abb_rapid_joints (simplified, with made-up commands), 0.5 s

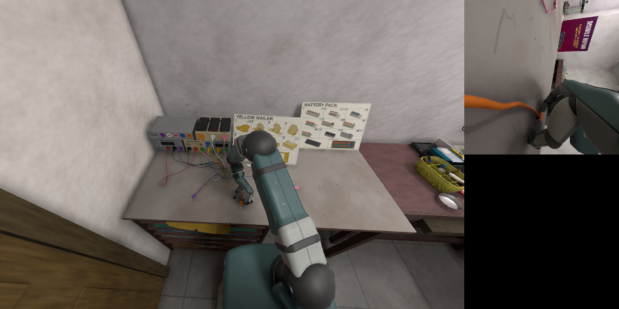R joints -21 58 91 89 123, 370 141 2, -65 29 -71, -45 -89 5, 12, tips 16 23 106, 18 57 108, 6 44 74. Torso joints 626. Base. Camera 19 176 757, 68 3 -74, 4 -100 0
MoveAbsJ [-21.1,57.7,91.3,88.8,123.4], v10, fine, tool0;
g_MoveTo 12.4;
Set_thumb [16.4,23.2,105.9];
Set_index [18.4,57.2,107.9];
Set_middle [6.4,43.9,74.4];
Set_torso [625.6];
Set_base [0.0,0.0,0.0];

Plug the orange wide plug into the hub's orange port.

MoveAbsJ [-21.2,57.5,91.4,88.9,123.4], v10, fine, tool0;
g_MoveTo 7.7;
Set_thumb [16.8,26.6,105.8];
Set_index [19.2,52.1,106.2];
Set_middle [6.5,43.8,72.3];
